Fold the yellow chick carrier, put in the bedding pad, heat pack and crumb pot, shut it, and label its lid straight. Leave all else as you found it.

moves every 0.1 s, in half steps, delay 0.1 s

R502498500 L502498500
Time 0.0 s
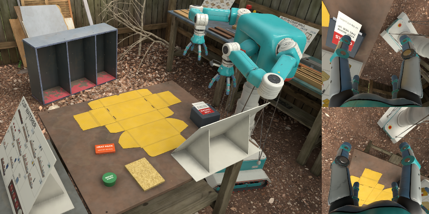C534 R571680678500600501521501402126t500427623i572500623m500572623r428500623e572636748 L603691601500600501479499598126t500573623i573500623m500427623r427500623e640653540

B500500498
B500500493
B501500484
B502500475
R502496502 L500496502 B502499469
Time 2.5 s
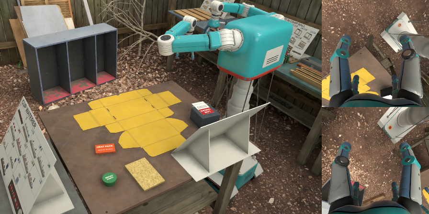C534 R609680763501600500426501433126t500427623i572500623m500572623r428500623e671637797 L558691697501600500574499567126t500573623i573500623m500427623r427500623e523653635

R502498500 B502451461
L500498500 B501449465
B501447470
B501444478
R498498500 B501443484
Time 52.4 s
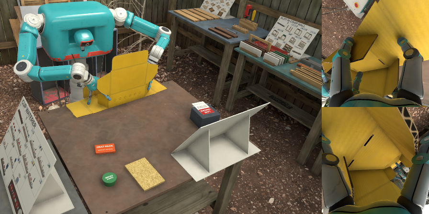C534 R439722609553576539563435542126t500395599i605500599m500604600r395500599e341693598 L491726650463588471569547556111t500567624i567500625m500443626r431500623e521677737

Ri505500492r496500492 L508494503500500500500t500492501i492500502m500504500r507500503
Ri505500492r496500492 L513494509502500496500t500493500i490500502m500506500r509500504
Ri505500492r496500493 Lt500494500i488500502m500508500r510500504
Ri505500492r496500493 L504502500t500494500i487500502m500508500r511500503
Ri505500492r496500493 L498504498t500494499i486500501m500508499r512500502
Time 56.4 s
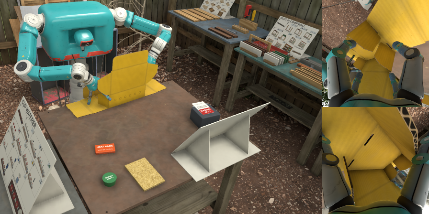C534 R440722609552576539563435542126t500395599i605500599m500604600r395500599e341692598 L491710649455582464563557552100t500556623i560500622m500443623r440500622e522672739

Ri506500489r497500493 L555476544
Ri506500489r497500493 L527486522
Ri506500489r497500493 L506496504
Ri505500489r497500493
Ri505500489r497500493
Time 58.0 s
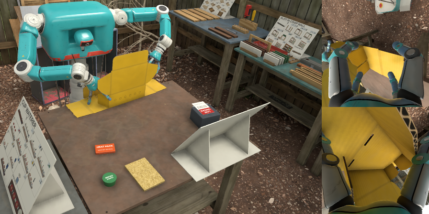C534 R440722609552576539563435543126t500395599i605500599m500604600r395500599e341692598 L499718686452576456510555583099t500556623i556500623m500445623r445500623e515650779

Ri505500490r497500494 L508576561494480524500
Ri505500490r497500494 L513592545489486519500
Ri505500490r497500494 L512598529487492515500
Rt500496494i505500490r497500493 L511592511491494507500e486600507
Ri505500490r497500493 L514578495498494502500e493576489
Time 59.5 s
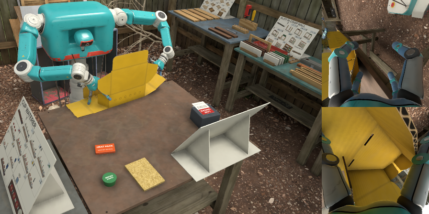C534 R440722609552576539563435543126t500395599i605500599m500604600r395500599e341692598 L503735693445562444481556580098t500556623i556500623m500445623r444500623e513663781

Ri505500491r497500494 L499440450500522502500e521502455
Ri505500491r497500494 L502444442500518502500m500498499
R502512500500498498500i505500491r497500494 L502452438500510500500
R502514500498498500500i505500491r497500494 L500460434
R504516502496498500500t500496494i505500490r497500494 L496462432500498500500
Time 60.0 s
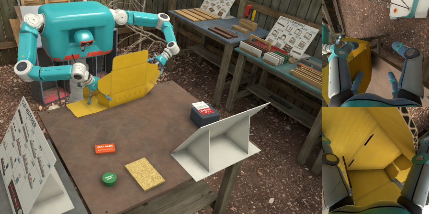C534 R440723609552576539563435543126t500395599i605500599m500604600r395500599e341692598 L503718679435562456497556583097t500555623i556500623m500445623r444500623e518665770

Ri505500491r497500494 L493466431500494500500m500497500
R504514502i505500490r497500494 L484470433500490500500
R504514502500498498500t500495493i505500490r497500494 L476474434498488500500
Ri505500490r497500494 L466480442498490500500
R502514502i505500490r497500494 L459486449500494500500
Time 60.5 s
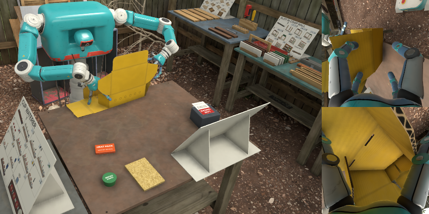C534 R440723609551577537564437543126t500395599i605500599m500604600r395500599e342692598 L500710661438562452492556583098t500555623i556500623m500444623r444500623e521668757

Ri505500491r497500494 L455494457e504504462
Ri505500491r498500494 L454502461502498498500
Ri505500491r498500494 L458510465507500492500
Ri505500491r498500494 L460518469511500485500
Ri505500491r498500494 L464528472517500479500
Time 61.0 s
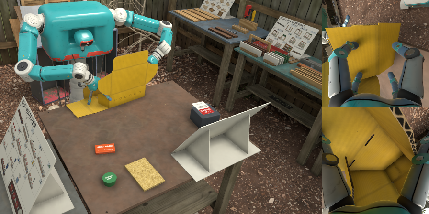C534 R440723609551577537564437543126t500395599i605500599m500604600r395500599e342692598 L488709649441564452491554584099t500555623i556500623m500443623r444500623e522670747

Ri505500491r498500494 L468536476522500473500t500499500i499500500m500501501r501500500
Ri505500491r498500494 L475536482526500468500t500495501i493500501m500508501r507500501
Ri505500491r498500494 L483532487530498464500t500490500i485500500m500516500r514500500
Ri505500491r498500494 L491526491531498462500t500481499i472500498m500528498r527500498
Ri505500491r498500494 L494522494528500464500t500483498i473500497m500526497r526500497
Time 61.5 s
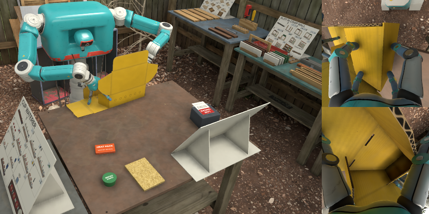C534 R440723609551577537564437544126t500395599i605500599m500604600r395500599e342692598 L481718643460586468503536593088t500551624i552500623m500449624r449500624e522667730

Ri505500491r498500494 L494518496524500472500t500492499i489500499m500511499r517500498
Ri504500491r498500494 L492516497520500477500t500491498i496500499m500503499r517500496
Ri504500491r498500494 L494516500515502483500t500493499i501501500m499500500r513501498
Ri504500491r498500494 L496516502511502489500t500495500i500501500m499501500r509501499
Ri504500491r498500494 L498518502511500491500t500501500r501500500
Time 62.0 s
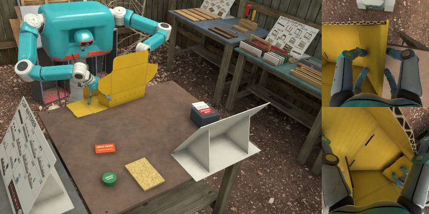C534 R440723609551577537564437544126t500395599i605500599m500604600r395500599e342692598 L482723643486598487509514599056t500538622i533500622m500468622r462500622e520663716

Ri504500491r498500494 L500518502511500491500t500501501i500500501m500500501r501500501
Ri504500491r498500494 L502518504511500489500t500497500i494500500m500506500r506500500
Ri504500491r498500494 L504516506509502491500t500490498i487500497m500513497r515500497
Ri504500491r498500494 L504516504509500491500t500481494i473500489m500527489r528500490
Ri504500491r498500494 L504516504509500491500t500474488i464500479m500536478r537500480
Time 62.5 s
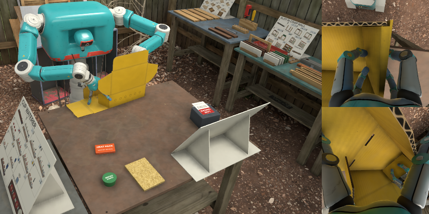C534 R440723609551577537564437544126t500395599i605500599m500604600r395500599e342692598 L482727644495600495510505599053t500535622i532500622m500469623r465500623e518664711

Ri504500491r498500494 L500510502t500478490i470500482m500530481r533500481
Rt500496494i504500491r498500494 L500508502i476500485m500524484
Ri504500491r498500494 L496502498t500482492i483500491m500518490r530500482
R502514502500498498500i504500491r498500494
Ri504500492r498500495 L498504498t500482491i482500490r531500481
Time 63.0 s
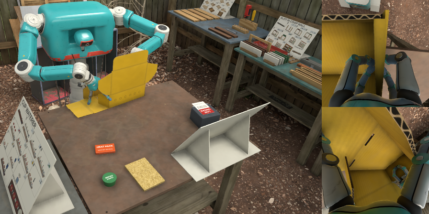C534 R440723609551578537564437544126t500395599i605500599m500604600r395500599e342692598 L484729645501600500510500600013t500518617i508500612m500493612r480500618e517664709

Ri504500492r498500495 Li482500488m500519487r531500479
Ri504500492r498500495 L500508496t500482489
Ri504500492r498500495
Ri504500492r498500495 L502508496
Ri504500492r498500495
Ri504500492r498500495 L504508496
Ri504500492r498500495
Ri504500492r498500495
Ri504500492r498500495 L504508498
Ri504500492r498500495
Ri504500492r498500495
Rt500496495i504500492r498500495 L504510498t500484491i484500490m500516489r528500482
Ri504500492r498500495 L504520498t500488494i490500494m500511493r523500487
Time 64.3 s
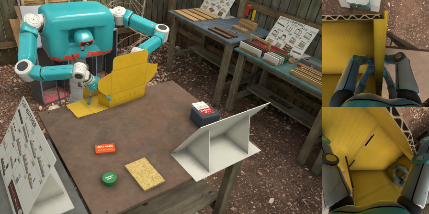C534 R440723609551578537564437544126t500395599i605500599m500604600r395500599e342692598 L484729645501600500510500600012t500518619i507500614m500493615r480500620e517664709

Ri504500492r498500495 L502532500t500491496i493500497m500508496r519500490
Ri504500492r498500495 L502544502t500493497i496500499m500505498r516500492
Ri504500492r498500495 L500550502t500495498i497500500m500504499r514500494e496520500
Ri504500492r498500495 L498542502t500499500i502500502m500498502r508500498
Rt500496493i504500492r498500495 Lt500508503i513500505m500487505r496500502
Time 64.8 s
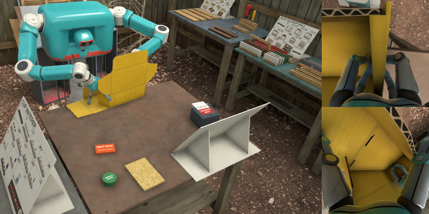C534 R440723609550578537564437544126t500395599i605500599m500604600r395500599e342692598 L484733645502600499510501599013t500517618i509500616m500491616r482500618e517666709

Ri504500492r498500495 Lt500513504i521500506m500479506r487500504
Rt500496494i504500492r498500495 Lt500513504i520500505m500480505r486500504
Ri504500492r498500495 Li512500503r488500504
Ri504500492r498500495 Lt500503501r495500501
Ri504500492r498500495 Lr499500500
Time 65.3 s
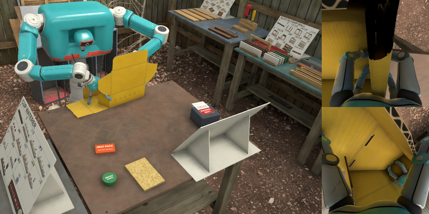C534 R440723609551578537564437544126t500395599i605500599m500604600r395500599e342692598 L484734645501600499510501599045t500530623i528500622m500472622r471500622e516666709

Ri504500492r498500495 Li504500501
Ri504500492r498500495
Ri504500492r498500495 Li505500501
Ri504500492r498500495 L498516504
Ri504500492r498500495 L498520504i505500501
Ri504500492r498500495 L498524504i506500502
Ri504500492r498500495 L500528504
Ri504500492r498500495
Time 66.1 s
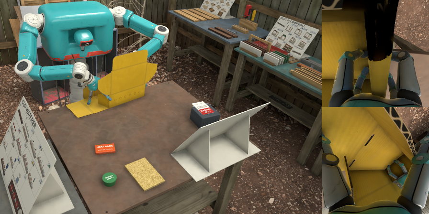C534 R440723609551578537564437544126t500395599i605500599m500604600r395500599e342692598 L484734645501600498511501599050t500532623i529500622m500469623r469500623e516667709

Ri504500492r498500495 Li507500502
Ri504500492r498500495 Lm500500501
Ri504500492r498500495 Li508500503
Ri504500492r498500495
Ri504500492r498500495
Ri503500492r498500495 L500526504t500504500i514500503m500495501r496500500
Ri503500492r498500495 L500514504504496500500t500509500i521500502m500489500r491500500
Ri503500492r498500495 L500500504504494500500t500503500i517500502m500492500r497500500
Ri503500492r498500495 L498496504t500508500i526500500m500486500r491500500
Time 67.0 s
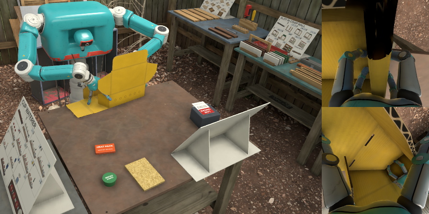C534 R440723609551578537564437544126t500395599i605500599m500604600r395500599e342692598 L484734645501600499510501600056t500535623i532500623m500466623r465500623e516666709

Ri503500492r498500495 L496494504t500503500i517500500m500496500r496500500
Ri503500493r498500495 L496494504t500511500i517500498m500491500r488500500
Ri503500493r498500495 L498494502t500506500i498500499m500497500r494500500
Ri503500493r498500495 L498496502t500512500i500500499m500489500r488500500
R502512502i503500493r498500495 L498498504t500506500i495500500m500495500r494500500
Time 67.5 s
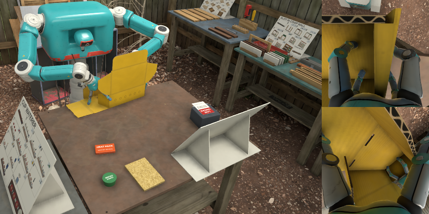C534 R440723609551578537564437544126t500395599i605500599m500604600r395500599e342692598 L484733646500600500508500600079t500546623i557500623m500454623r454500623e517666709

R502510502i503500493r498500495 L498498504t500512500i506500501m500488500r488500500
R502506502i503500493r498500495 L498498504t500505500i501500501m500496500r496500500
R500506506500502498500i503500493r498500495 L502498500500502500500t500510500i509500500m500489500r489500500
R497506508500506498500i503500493r498500495 L506498494500506500500t500505500i502500500m500497500r497500500
R493506510502510498500i503500493r498500495 L507498492500510500500t500509499i510500499m500490499r490500499
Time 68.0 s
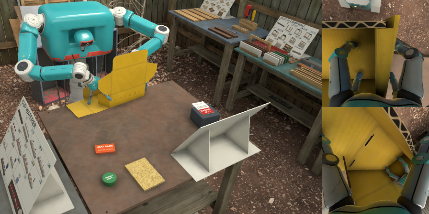C534 R440723610551578537564437544126t500395599i605500599m500604600r395500599e342692598 L483733646500600500509500600104t500559624i558500624m500442624r443500624e517666710

R493506510502512500500i503500493r498500495 L507498492500512500500t500505500i503500499m500497499r497500499
R493506510500512500500i503500493r498500495 L507500492500512500500t500508500i510500500m500490500r490500500
R493506508500512498500i503500493r498500495 L505502492498510500500t500514496i515500496m500484496r484500496
R494506506t500496495i503500493r498500496 L502506494t500519491i522500490m500478490r478500490
R496506502502504500500i503500493r498500496 L502512498500502500500t500524483i525500484m500475484r475500484
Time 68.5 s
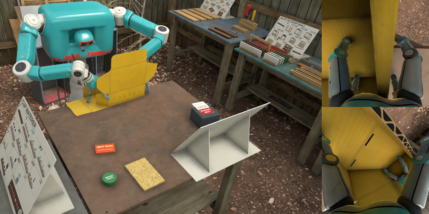C534 R439723612554577532567437539126t500395599i605500599m500604600r395500599e339694599 L485733644500600500519500598126t500573623i572500623m500428623r428500623e516666709

Ri503500493r498500495 L500516502t500518486i519500487r481500487
Ri503500493r498500496 L500520502t500509492m500482487
Ri503500493r498500496 Lm500481485
Rt500496494i503500493r498500496 Lm500479482
Ri503500493r498500495 Lm500477480
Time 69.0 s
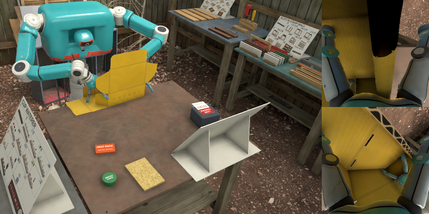C534 R438723612555577532567437538126t500395599i605500599m500604600r395500599e338694599 L485734643500600500521500598126t500596607i595500609m500416617r404500608e516667708

Ri503500493r498500495 Lm500476478
Ri503500493r498500495 Lm500475475
Ri503500493r498500495 Lm500474472
Ri503500493r499500495 Lm500472470
Ri503500493r499500495 Lm500472468
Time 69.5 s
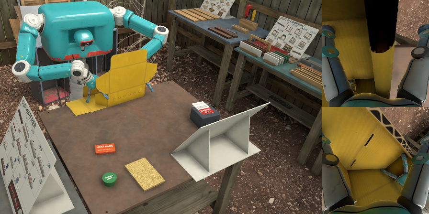C534 R438723612555577532567437538126t500395599i605500599m500604600r395500599e338694599 L485734644500600501522499598126t500596607i595500608m500413616r404500608e516667708

Ri503500493r499500495 Lm500471466
R502508500i503500493r499500495 L502504498m500471464
R500510500i503500493r499500495 L502492498m500470462
R498510504i503500493r499500495 L502490496
R493510510i503500493r499500495 Li504500497m500482472
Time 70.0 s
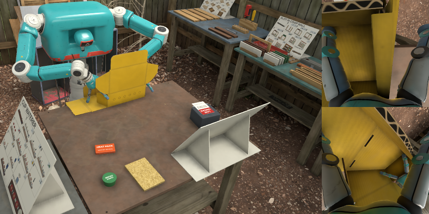C534 R438723612555577531567437538126t500395599i605500599m500604600r395500599e338694599 L485734644500600502522498597126t500596607i593500610m500401605r404500608e516666708

R491510513i503500494r499500496 Li506500495m500484474
R491510513504502500500i503500494r499500496 Li508500493m500485476
R491510513i502500497r499500496 Li510500492m500486478
R491510515i501500499r499500496 L504498496i511500491m500487480
Rr499500496 L504504496i512500489m500488481
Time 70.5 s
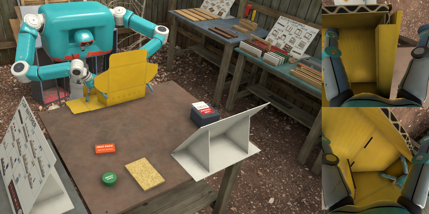C534 R437723614555578530568437538126t500395599i605500599m500604600r395500599e337694599 L485733644500600501523499597126t500596607i591500613m500397602r404500608e516666708

Ri501500499r499500496 L504510496i513500487m500489482
Rr499500496 L504516496i513500486m500490483
Rr499500496 L504522498i513500486m500490484
Rr499500496 L502522500i513500485m500491484
Ri502500497r499500496 L502520502i513500485m500491485
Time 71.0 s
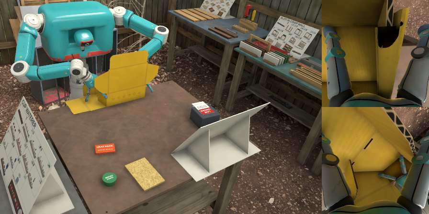C534 R436723614555578531568437538126t500395599i604500600m500604600r395500599e336694599 L485734643500600500524500597126t500596607i595500610m500399604r404500608e516667708

Rr499500496 Li512500485m500492486
Ri502500497r499500496 Li512500484m500493486
R496506506t500498498i501500499m500499501r500500499 Li512500484m500493487
R480492495504498498500t500499499m500500499 Li512500483m500493486
R463478484504494496500t500502502m500498502r502500503 Li512500483m500493487
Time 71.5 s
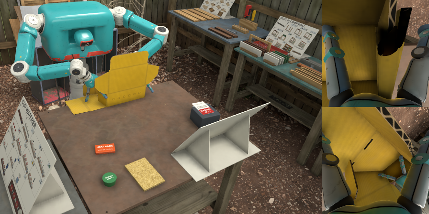C534 R436723614555578531568437538126t500396600i604500600m500603602r395500599e336694599 L485734643500600499524501597126t500596607i596500609m500400605r404500608e516667708

R466476472500494498500t500503503i495500505m500496504r504500505 Li511500483m500493487
R476486466496494504500t500503504i495500506m500497503r504500504 Li510500483m500493486
R482492465494494506500t500502503i495500506m500498503r504500505 Li510500483m500492486
R482494469494494504500t500498498i502500497m500505494r501500501 Li510500483m500492486
R481498481496500502500t500502501i500500499m500502498r504500503 Li510500483m500492486
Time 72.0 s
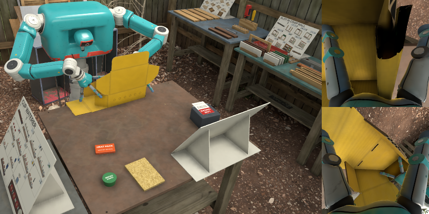C534 R428719607552579533566439543126t500400604i598500607m500596608r400500605e330691596 L485734643501600499521501598126t500596607i596500608m500401606r404500608e516667708

R480500493498506502500t500506504i497500502m500498501r506500504 Li510500483m500492486
R482502499500508502500t500511508i496500503m500494504r505500503 Li510500483m500492486
R482502497500508502500t500511508i498500501m500491506r501500500 Li510500483m500492486
R482502499500508502500t500509507m500495504 Li510500483m500492486
R480502497500508502500i502500497m500492506 Li510500483m500492486
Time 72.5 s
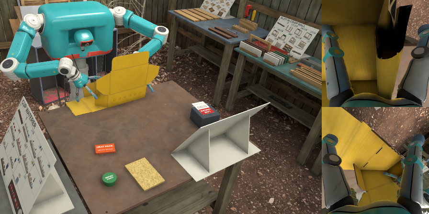C534 R423719605552580530569440541126t500409611i591500613m500592610r409500613e325690596 L485734643501600499521501598126t500596607i596500608m500401606r404500608e516667708

R482502499500508502500t500506504i514500486m500496503r486500486 Li510500483m500492486
R482502499500508502500t500506504m500491506 Li510500483m500492486
R482502499498508500500t500506504m500492505 Li510500483m500492486
R482502497498508500500t500508505m500490506e476494500 Li510500483m500492486
R482502497500510502500t500504502m500494504 Li510500483m500492486
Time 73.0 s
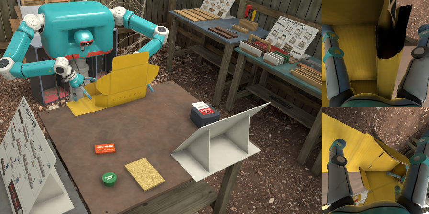C534 R417720605553581524573441536126t500420619i602500603m500582618r399500604e319690597 L485734643501600499521501598126t500596607i596500608m500401606r404500608e516667708

R482502499500508502500t500507504m500494503 Li510500483m500492486
R484504501500508502500t500504502m500494503 Li510500483m500492486
R488502501500506500500t500506502m500490503 Li510500483m500492486
R492502503500506500500t500505501m500495502 Li510500483m500492486
R494504506t500505500m500494500 Li510500483m500492486
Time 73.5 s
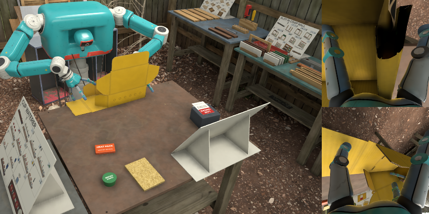C534 R413721604554582520576442530126t500429623i603500602m500571623r398500603e313690597 L485734643501600499521501598126t500596607i596500608m500401606r404500608e516667708

R497506508500504500500t500504500m500496500 Li510500483m500492486
R499504508t500507500m500493500 Li510500483m500492486
R499504508500502500500t500507501i498500502m500495501r501500500 Li510500483m500492486
R499504508500504500500t500511503i490500510m500482503r509500509 Li510500483m500492486
R499504508t500502500i495500505m500495500r504500504 Li510500483m500492486
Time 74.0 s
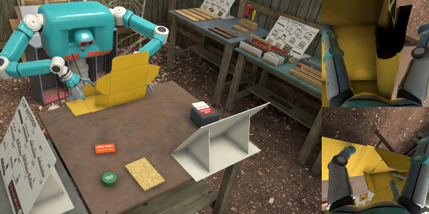C534 R412723606555582518577442528110t500439624i601500604m500562624r400500604e312691598 L485734643501600499521501598126t500596607i596500608m500401606r404500608e516667708

R499504508500502500500t500506498i493500504m500493498r506500504 Li510500483m500492486
R501504508502504500500t500505498i497500501m500496498r504500502 Li510500483m500492486
R502504506t500507499i495500502m500499499r505500502 Li510500483m500492486
R506504498t500506500i490500506m500496500r509500505 Li510500483m500492486
R513504491t500501500i489500508r510500507 Li510500483m500492486
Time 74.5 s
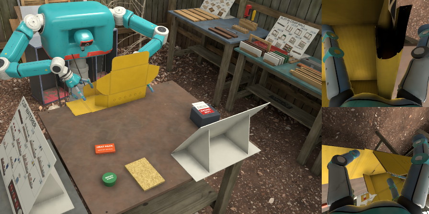C534 R412724608555581517577442525091t500447623i591500611m500552623r409500612e311692599 L485734643501600499521501598126t500596607i596500608m500401606r404500608e516667708

R521502481t500501500i488500508r512500508 Li510500483m500492486
R528502474t500501500i488500508r512500508 Li510500483m500492486
R530502474498494502500t500502500i487500505r513500506 Li510500483m500492486
R532502478498488502500i486500503r513500503 Li510500483m500492486
R537500490500478500500i488500501r512500501 Li510500483m500492486
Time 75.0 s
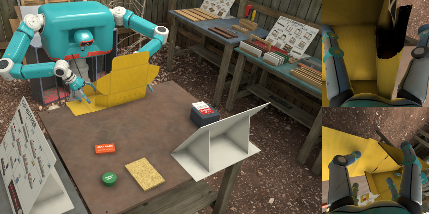C534 R418726603554582518577443528085t500451623i572500623m500549624r427500623e317692598 L485734643501600499521501598126t500596607i596500608m500401606r404500608e516667708

R540498503500470500500i488500500r512500500 Li510500483m500492486
R539500515500470500500t500498500i502500500r512500500 Li510500483m500492486
R535502520500476500500t500496500r512500500 Li510500483m500492486
R521500515500486500500r506500500 Li510500483m500492486
Rt500499500r497500500 Li510500483m500492486
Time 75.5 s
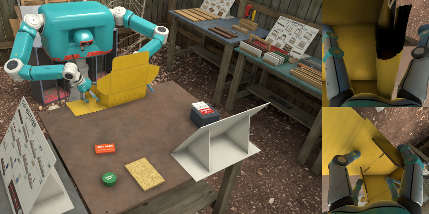C534 R427726605548582531568443545087t500449623i568500623m500549624r446500623e330691596 L485734643501600499520501598126t500596607i597500608m500401606r404500608e516667708

R502500502t500501500 Li510500483m500492486
Rt500502500 Li510500483m500492486
Rr498500500 Li510500483m500492486
Li510500483m500492486
Li510500483m500492486
Li510500483m500492486
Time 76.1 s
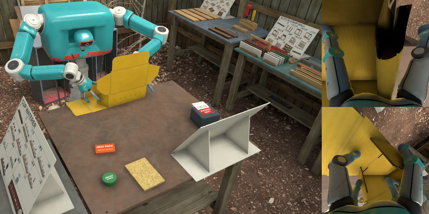C534 R428726605548582531568442546086t500450623i569500623m500549624r441500623e331691596 L485734643501600499520501598126t500596607i597500608m500401606r404500608e516667708

Rt500502500i488500503m500490499r510500501 Li510500483m500492486
Li510500483m500492486
Rt500502500r510500500 Li510500483m500492486
R502500500t500502500i493500501m500496500r507500500 Li510500483m500492486
Rt500504500i491500501m500496500r507500500 Li510500483m500492486
Rt500506500i488500501m500494500r509500500 Li510500483m500492486
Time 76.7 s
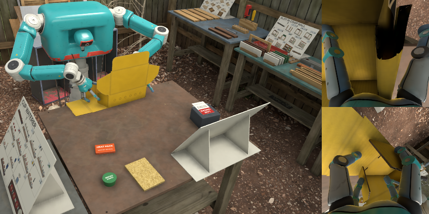C534 R428726606548582531568443546073t500452623i561500625m500539623r450500624e331691596 L485734643501600499520501598126t500596607i597500608m500401606r404500608e516667708

Rt500507499i486500500m500492498r510500499 Li510500484m500492486
Rt500496500i489500498m500512500r498500499 Li510500484m500492486
Ri489500498 Li510500484m500492486
Ri489500498m500513501r493500500 Li510500484m500492486
Ri489500498r495500500 Li510500484m500492486
